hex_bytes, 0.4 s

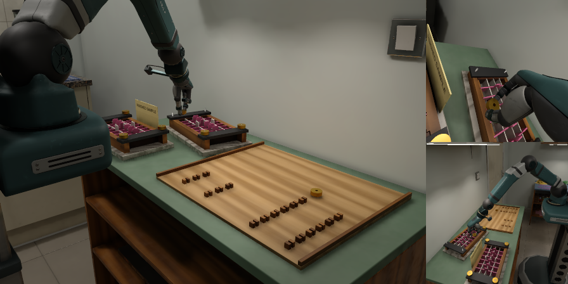R -109 320 1254, -5 100 0, 37 1 93, 11, tips 15 29 124, 15 65 125, 7 45 63. Base. Camera 1254, 0 33 94, 100 1 0

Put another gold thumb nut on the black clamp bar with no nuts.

B0CB5A8277FD787648FFF800800800800800800800800800800800800
